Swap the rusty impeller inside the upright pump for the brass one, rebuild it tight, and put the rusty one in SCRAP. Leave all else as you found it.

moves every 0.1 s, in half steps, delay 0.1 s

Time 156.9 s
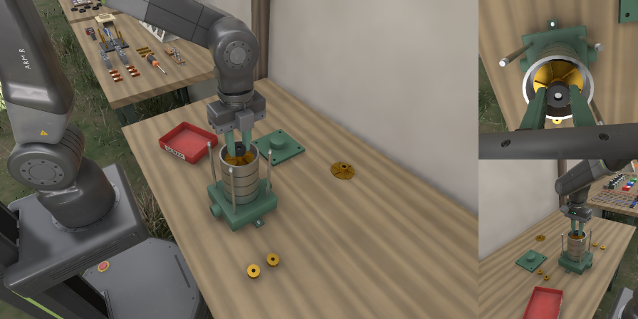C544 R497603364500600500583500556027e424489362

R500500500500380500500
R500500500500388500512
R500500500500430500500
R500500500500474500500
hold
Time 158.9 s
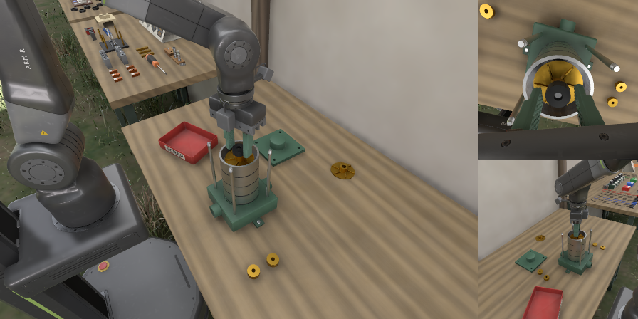C544 R497603364500600500571500429039e424489362

R497500501500620500500
R497498501500620500500
R498498499500620500500
R500500500500620500500
R500500500500620500500
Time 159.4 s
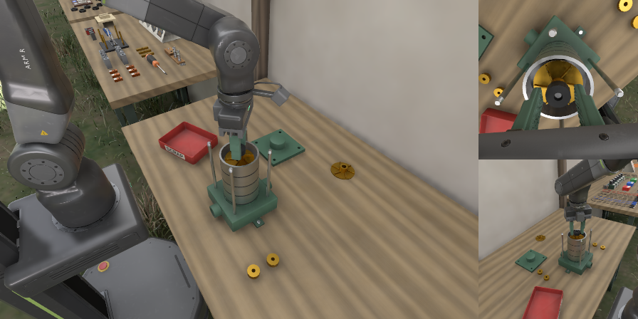C544 R497603363500600500457500410039e424489362

R499498502500620500500
R497498501500622500500
R498500499500622500500
R498500499500620500500
R498500499500620500500
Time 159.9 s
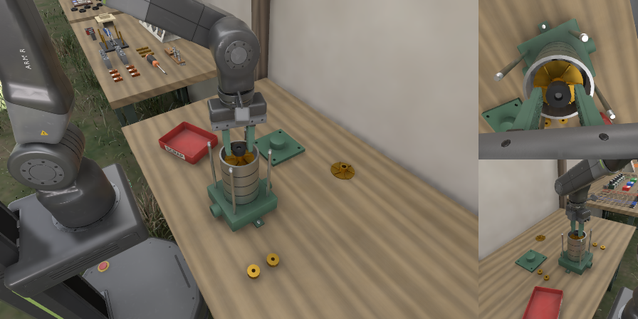C544 R497604363500600500400500500039e424489362

R497498501498620499500
R499498502498620499500
R499498502500612500461
R498500499500570500500
R498500499500526500500
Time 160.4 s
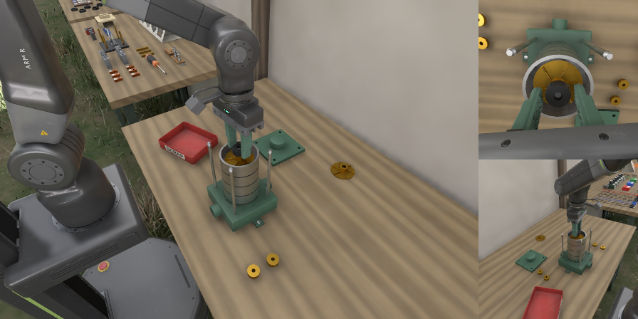C544 R497603364500600500445500584039e424489362

hold
hold
hold
hold
hold
R500498500500450500500
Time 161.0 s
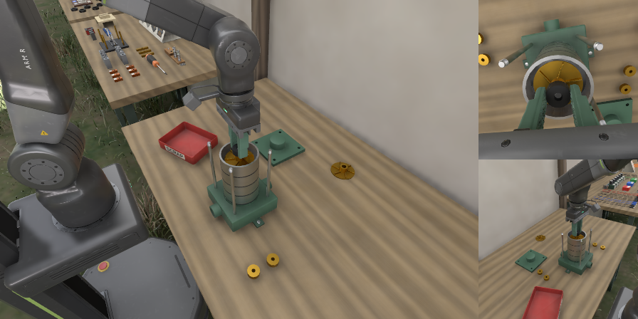C544 R497604364500600500455500589028e424489362

R500498500500400500500
R500498500501380498500
R500498500500380500500
R500498500500380500500
R500498500500380500500
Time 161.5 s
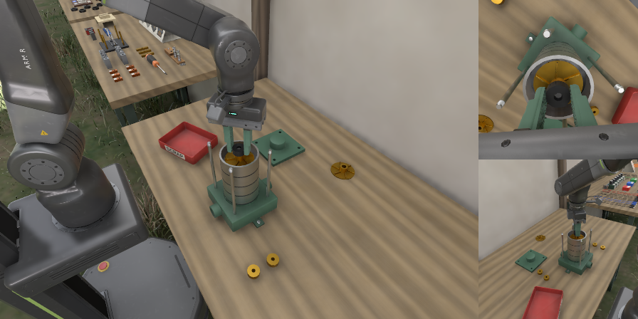C544 R497603364500600500400500507028e424489362

R500498500500380500500
R500498500500380500500
R500498500500380500500
R500498500500380500500
R500498500500378500500
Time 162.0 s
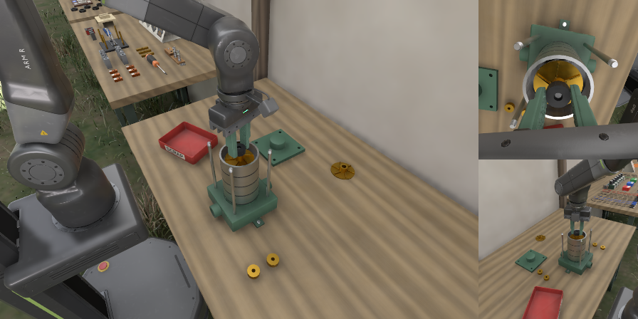C544 R497603364500600500450500413028e424488362

R500498500500378500500
R500498500500380500500
R500498500500380500500
R500498500500380500500
R500498500500380500500
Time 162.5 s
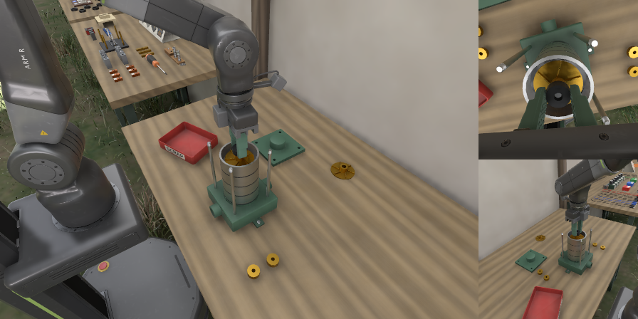C544 R497603364500600500557500418028e424488362

R500498500500380500500
R500498500500380500500
R500498500500380500500
R500498500500380500500
R500498500500380500500
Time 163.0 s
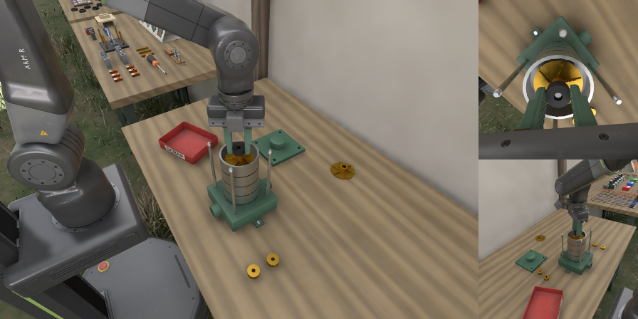C544 R497603364500600500599500515028e424488362

R500498500500380500500
R500498500500378500500
R500498500500378500500
R500498500500380500500
R500498500500388500510
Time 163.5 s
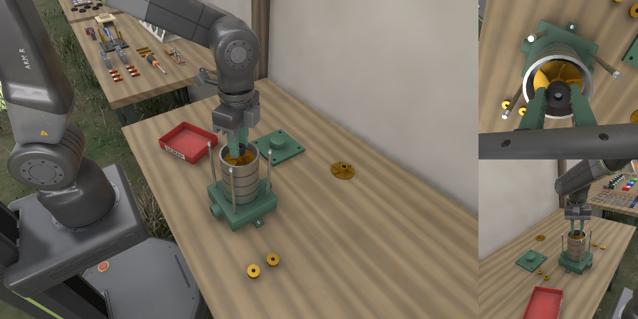C544 R497603364500600500530500596028e424489362

R500498500500430500500
R500500500500474500500
hold
hold
hold
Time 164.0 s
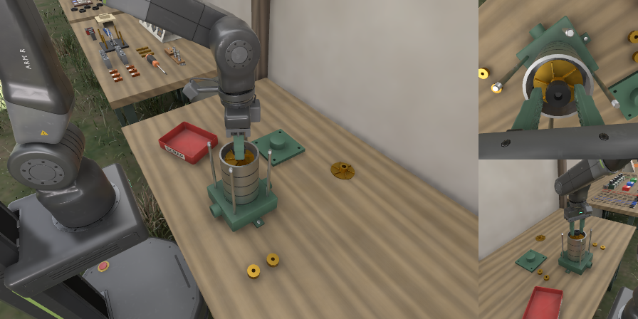C544 R497603364500600500498500600038e424489362

R497498501
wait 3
R498500499500550500500
R498500499500600500500
R498500499500618500500
R497498501498620499500
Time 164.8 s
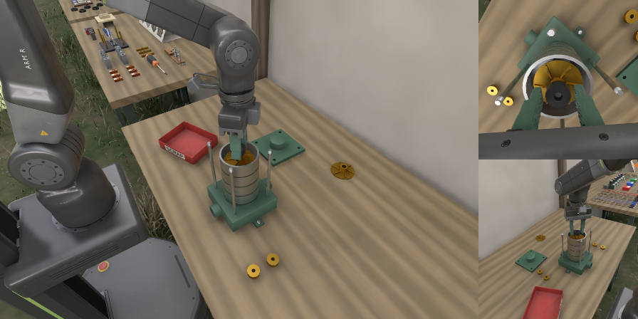C544 R497603364500600500544500590038e424489362

R497498501498620499500
R500498500500620500500
R500500500500620500500
R498500499500620500500
R497500501500620500500
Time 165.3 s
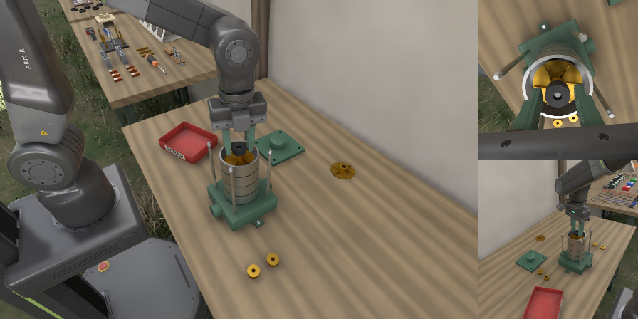C544 R497603364500600500599500511038e424489362

R497498501500620500500
R500498500500620500500
R500498500500620500500
R498500499500620500500
R497500501500620500500
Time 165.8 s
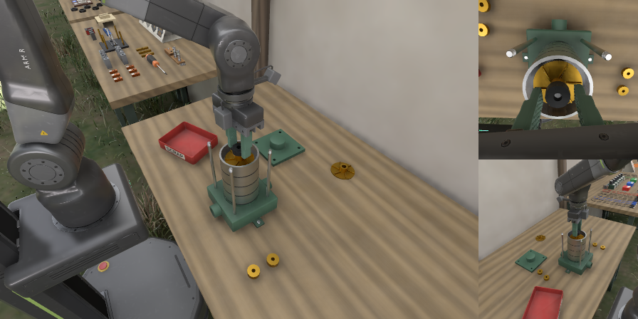C544 R497603364500600500553500415038e424488362

R497500501500620500500
R500498500500620500500
R500498500500620500500
R498500499500622500500
R497500501500620500500
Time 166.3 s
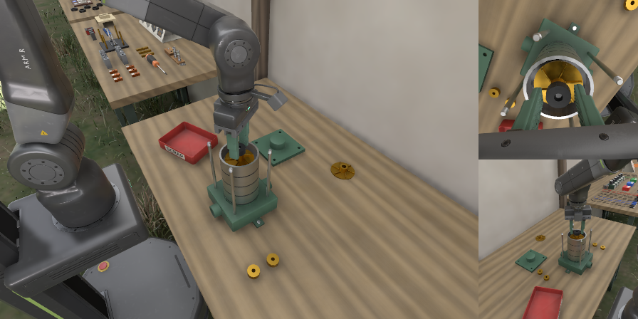C544 R497603364500600500447500415038e424488362

R497498501500620500500
R500498500500620500500
R500500500500620500500
R498500499500620500500
R497498501500620500500
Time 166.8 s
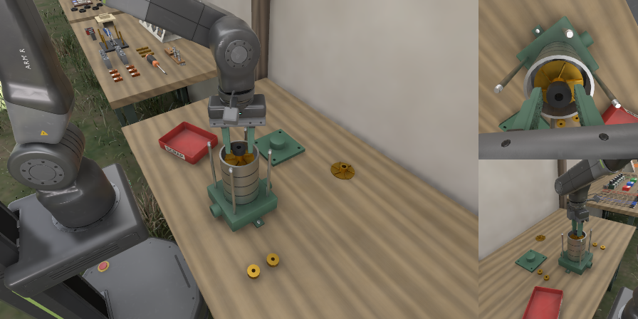C544 R497603364500600500402500522038e424489362

R497498501498620499500
R500500500498612499461
R500500500500570500500
R498500499500526500500
R498498499
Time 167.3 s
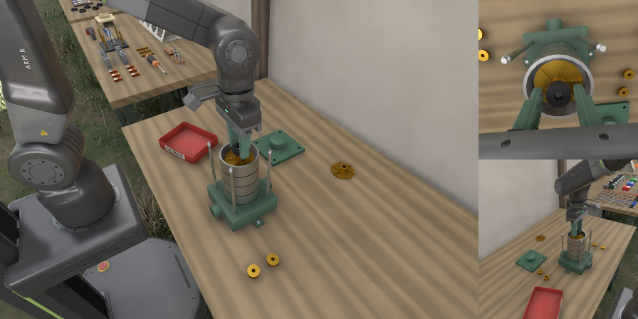C544 R497603364500600500454500589028e424489362

hold
hold
R498498499501450498500
R498498499500400500500
R498498499500382500500
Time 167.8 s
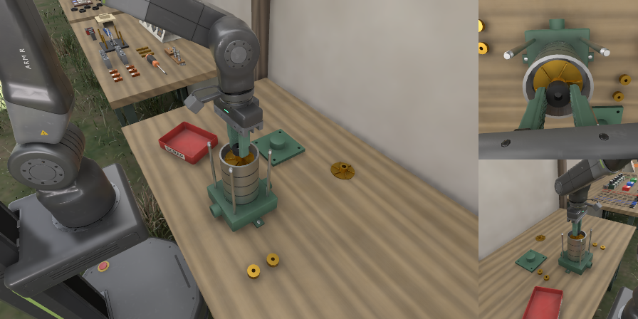C544 R497603364500600500426500568028e424489362

R498498499500380500500
R498498499500380500500
R498498499500380500500
R498498499500380500500
R500498500500380500500
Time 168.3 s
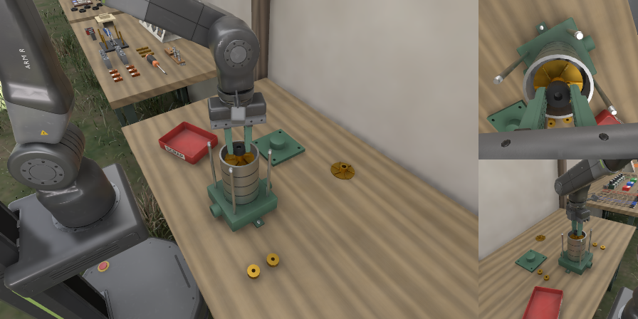C544 R497603364500600500403500474028e424488362

R500498500500380500500
R500498500500378500500
R500498500500378500500
R500498500500380500500
R500498500500380500500
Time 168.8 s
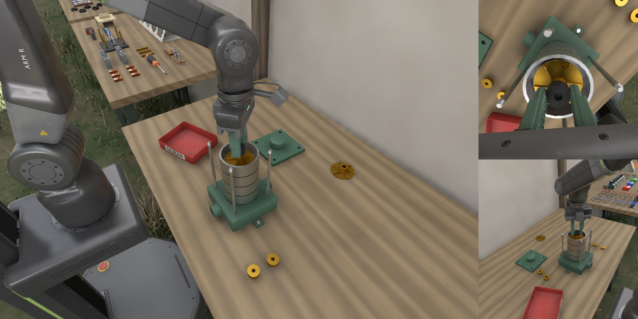C544 R497603364500600500493500400028e423488362

R500498500500380500500
R500498500500380500500
R500498500500380500500
R500498500500380500500
R500498500500380500500
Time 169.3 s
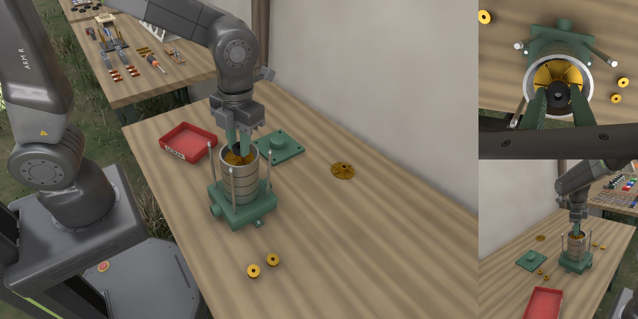C544 R497603363500600500587500450028e423488362

R500498500500380500500
R499498502500378500500
R499498502500378500500
R499498502500380500500
R499498502500380500500
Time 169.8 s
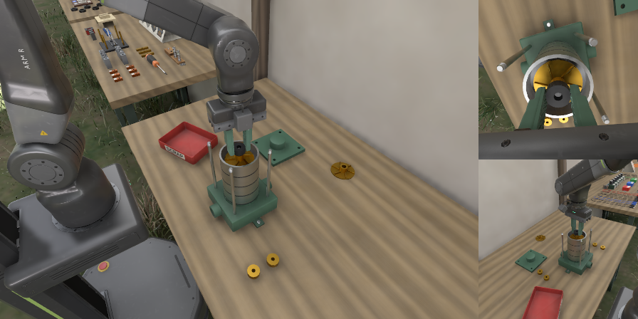C544 R497603363500600500583500556028e423488362

R499498502500380500500
R497498501500380500500
R497498501500388500511
R498498499500430500500
R498498499500474500500
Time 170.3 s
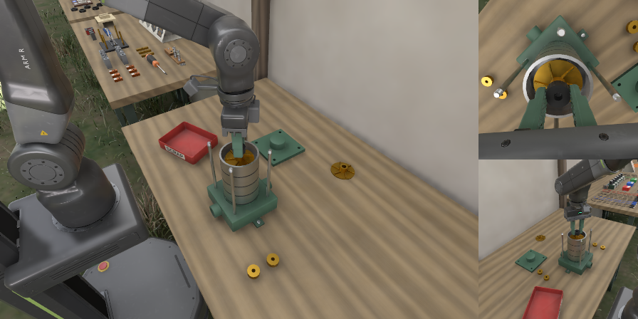C544 R497603364500600500503500600028e423488362

hold
hold
hold
R499500502500548500500
R499500502500596500500
R498500499500614500500
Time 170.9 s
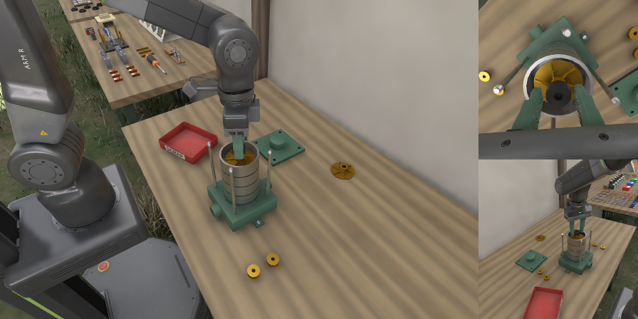C544 R497603364500600500522500598039e423488362

R498498499500616500500
R498498499500616500500
R499500502500616500500
R497500501500616500500
R497500501500616500500
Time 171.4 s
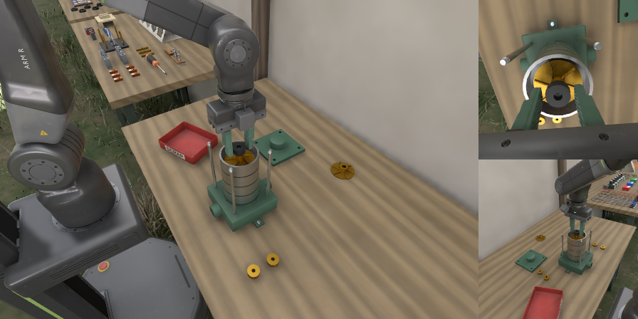C544 R497603364500600500596500527039e423488362

R498498499500616500500
R500498500500616500500
R500500500500616500500
R497500501500608500461
R497500501500568500500
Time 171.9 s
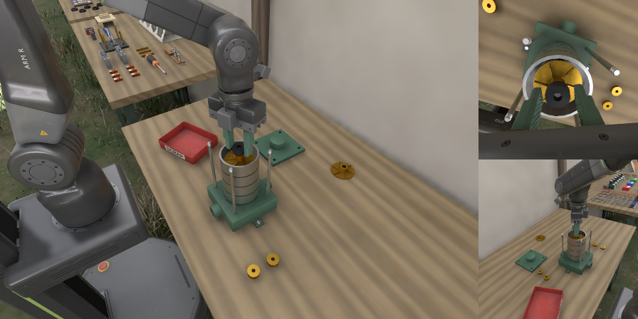C544 R497603364500600500569500428039e423488362

R498498499500526500500
hold
hold
hold
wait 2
R500498500500452500500
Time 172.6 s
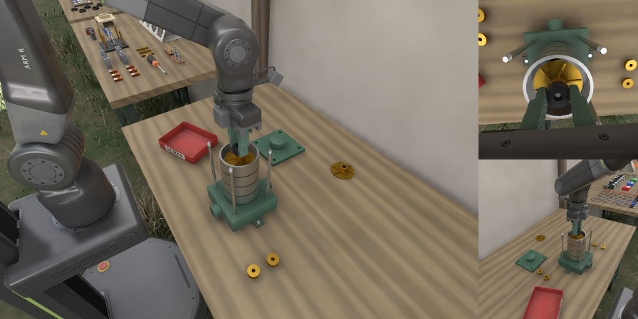C544 R497603364500600500553500415027e423488362

R500498500500404500500
R500498500500384500500
R500498500500384500500
R500498500500384500500
R500498500500384500500
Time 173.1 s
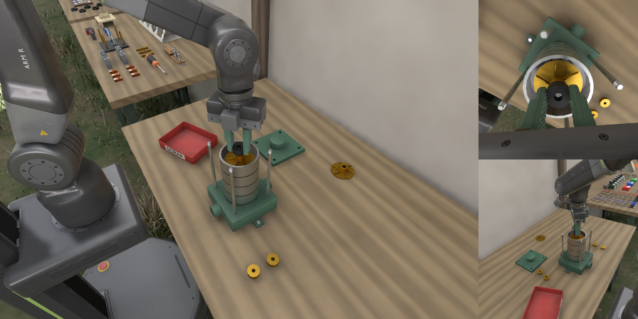C544 R497603364500600500599500487027e423488362

R500498500500384500500
R500498500500384500500
R500498500500384500500
R500498500500384500500
R500498500500384500500
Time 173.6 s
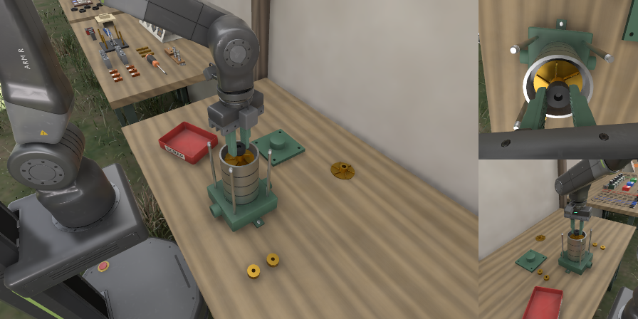C544 R497603364500600500558500582027e423488362

R498498499500390500500
R498496499500430500500
R498494499
hold
hold
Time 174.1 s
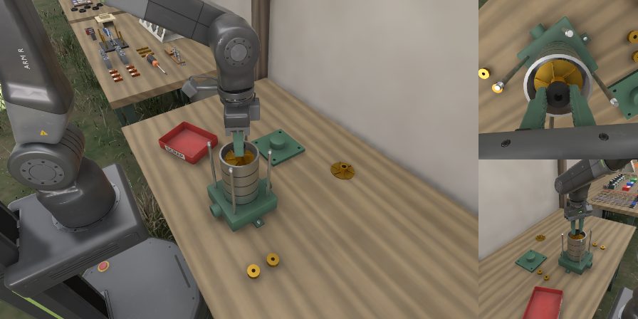C544 R497602363500600500498500600027e423488362

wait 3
R499500502
hold
hold
R497498501
hold
hold
